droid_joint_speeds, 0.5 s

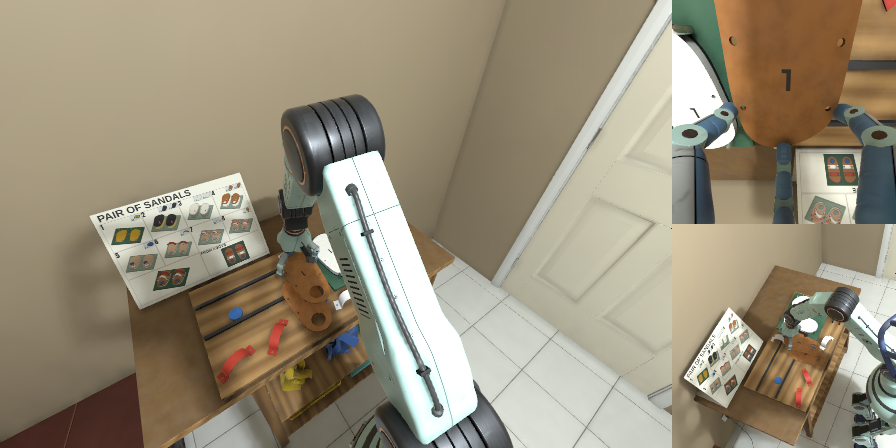R joints 27 31 104 12 25 -78, 480 -245 100, 22 -7 -97, 74 66 12, 83, tips 0 -64 148, 56 36 147, -15 9 147. Torso joints 278. Base. Camera 23 143 737, 46 -61 -65, -80 -60 0

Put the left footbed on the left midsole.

[0.21, 0.21, -0.41, 0.01, 0.27, -0.19, 0.52, 0.000, 0.000, 0.000, 0.000, 0.000, 0.000, 0.000, 0.000, 0.000, 0.000, 0.000, 0.000, 0.000]
